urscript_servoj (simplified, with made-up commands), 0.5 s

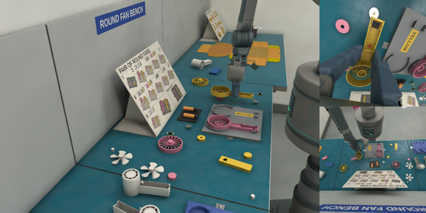R joints 16 44 130 42 12 -65, 406 -71 48, -1 14 -99, -13 98 14, 27. Torso joints 256. Base. Camera 147 1102 594, 43 -77 -46, -88 -47 -3
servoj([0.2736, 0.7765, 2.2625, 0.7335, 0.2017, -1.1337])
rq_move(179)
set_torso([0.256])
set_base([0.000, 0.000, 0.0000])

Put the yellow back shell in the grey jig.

servoj([0.2697, 0.7734, 2.2671, 0.7399, 0.1980, -1.1365])
rq_move(190)
set_base([-0.027, 0.061, 0.0000])
